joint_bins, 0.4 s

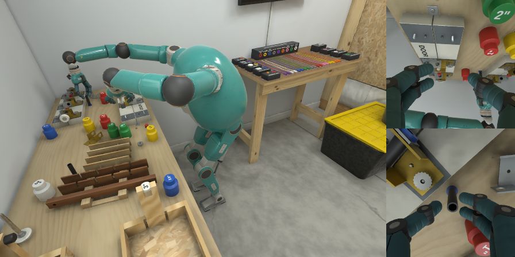R joints 114 59 -84 44 -78 92 -40, 662 -358 934, 0 0 -100, -64 -77 0, 24, tips 0 -21 146, 12 20 147, -12 20 147. L joints 121 80 -83 115 -47 49 51, 456 54 1030, 1 -71 -71, 100 0 1, 48, tips 0 33 145, 12 -32 147, -12 -32 147. Torso joints 401. Base. Camera 434 991 1443, -27 -77 -57, -92 38 -7

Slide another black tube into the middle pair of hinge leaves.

126 128 128 129 128 126 128 37 128 132 128 128 125 128 128 124 128 128 128 128 128 128 128 128 89 128 125 128 128 131 128 128 131 128 128 128 128 128
